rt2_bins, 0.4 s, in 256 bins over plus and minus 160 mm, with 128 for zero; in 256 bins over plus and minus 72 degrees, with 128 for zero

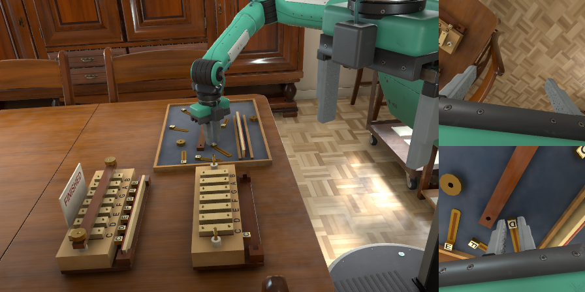R 564 -299 33, 0 0 -100, -89 -46 0, 19. L 484 399 388, 0 0 -100, -33 94 0, 110. Base. Camera 685 733 576, -12 -87 -48, -98 17 -6

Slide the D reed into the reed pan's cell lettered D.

0 128 128 119 128 128 128 211 128 128 128 128 128 128 0 128 128 128
